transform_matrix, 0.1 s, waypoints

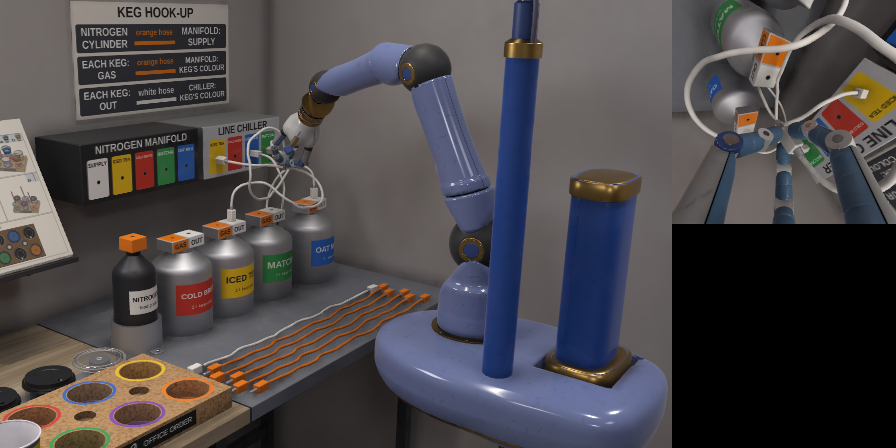R 652 -158 346, 63 -24 -74, 75 -6 66, 10, tips 0 -10 144, 14 6 145, -12 7 145. Base. Camera -568 1346 702, 56 -79 -26, -81 -58 2
matrix: 0.208 0.750 0.627 0.652 0.968 -0.065 -0.244 -0.158 -0.142 0.658 -0.740 0.346; gripper: 0.010; thumb: 0.000 -0.010 0.144; index: 0.014 0.006 0.145; middle: -0.012 0.007 0.145
base: 0.000 0.000 0.000

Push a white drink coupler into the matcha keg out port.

matrix: 0.205 0.758 0.620 0.659 0.969 -0.065 -0.240 -0.169 -0.141 0.649 -0.747 0.315; gripper: 0.000; thumb: 0.001 -0.010 0.144; index: -0.009 0.003 0.133; middle: 0.008 0.003 0.134
